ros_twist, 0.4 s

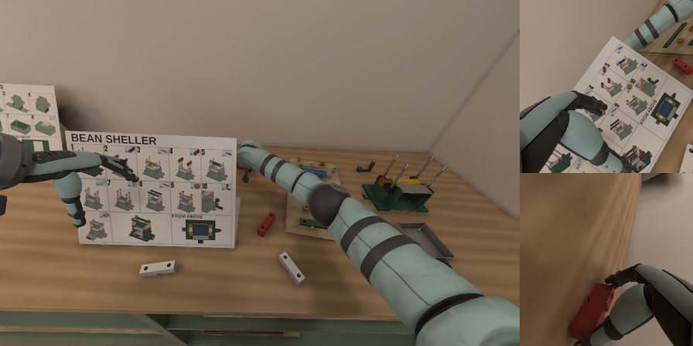R 777 -118 24, 46 -43 -78, 69 73 0, 81, tips 13 -10 103, 20 88 105, 5 89 105. L 440 173 242, 7 -4 -100, -86 50 -8, 81, tips 13 11 103, 21 -89 104, 5 -90 105. Base. Camera 174 -21 476, 75 -22 -63, -24 -97 4

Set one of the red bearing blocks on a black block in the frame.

right_twist: {linear: {x: 0.000, y: 0.000, z: 0.000}, angular: {x: 0.00, y: 0.00, z: 0.00}}
right_gripper: {position: 0.071}
right_thumb: {thumb_x: 0.000, thumb_y: 0.017, thumb_z: 0.002}
right_index: {index_x: 0.000, index_y: -0.006, index_z: 0.001}
right_middle: {middle_x: 0.000, middle_y: -0.025, middle_z: 0.000}
left_twist: {linear: {x: 0.000, y: 0.000, z: 0.000}, angular: {x: 0.00, y: 0.00, z: 0.00}}
left_gripper: {position: 0.081}
left_thumb: {thumb_x: 0.000, thumb_y: 0.000, thumb_z: 0.000}
left_index: {index_x: 0.000, index_y: 0.000, index_z: 0.000}
left_middle: {middle_x: 0.000, middle_y: 0.000, middle_z: 0.000}
cmd_vel: {linear: {x: 0.000, y: 0.000}, angular: {z: 0.000}}
